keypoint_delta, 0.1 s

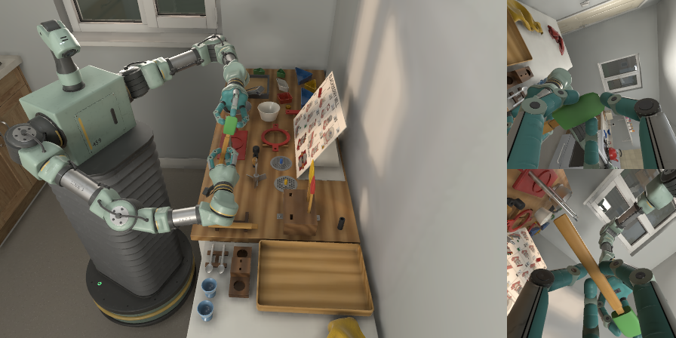R -96 727 879, -2 -9 100, -28 -96 -9, 16, tips 0 -15 145, 18 9 147, -12 5 144. L -69 590 877, -3 9 -100, 24 -97 -10, 35, tips 0 22 146, 24 -14 146, -24 -14 146. Base. Camera 959, 0 67 74, 100 0 0

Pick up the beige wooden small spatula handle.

R500497499497485499505513502t500504499i491494496m504503499 L500500500497514502504485499t500497499i490503496m511503496
